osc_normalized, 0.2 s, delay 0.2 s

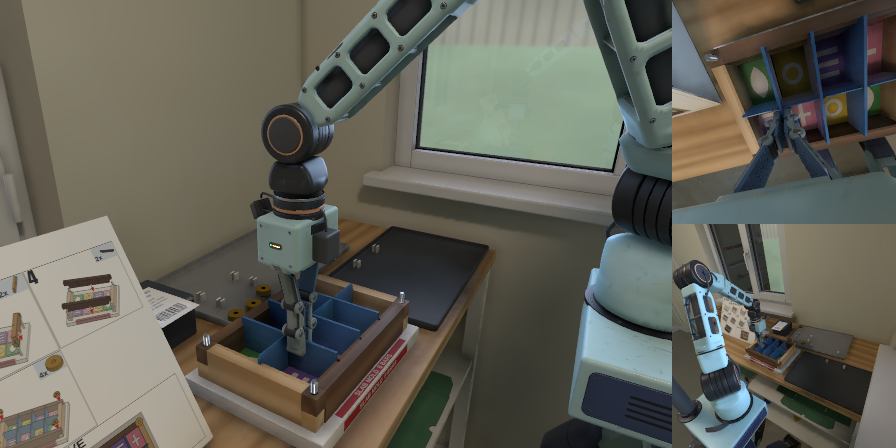R 432 212 868, 0 1 -100, -3 -100 -1, 3. Base. Camera 128 668 1237, 45 -82 -35, -87 -49 2

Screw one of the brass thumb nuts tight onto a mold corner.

[0.000, 0.000, 0.000, 0.000, 0.000, 0.000, 0.80, 0.000, 0.000, 0.000]
